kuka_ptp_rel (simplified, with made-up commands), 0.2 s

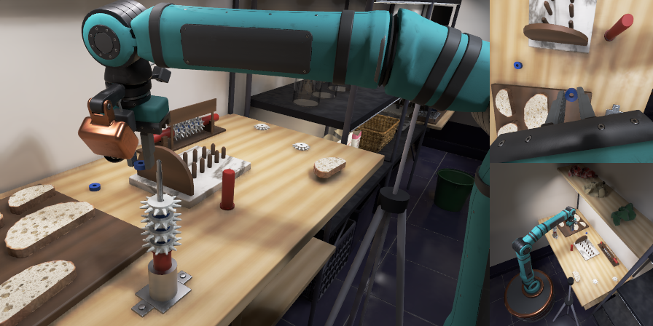R joints -8 3 89 -10 88 -92, 690 53 137, 4 -17 -98, -98 -19 0, 23. Base. Camera 287 556 430, 34 -84 -42, -92 -40 6

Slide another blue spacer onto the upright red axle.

PTP_REL {A1 -2.65, A2 -1.56, A3 -1.92, A4 -0.14, A5 3.57, A6 0.64}
GRIP(0.4)
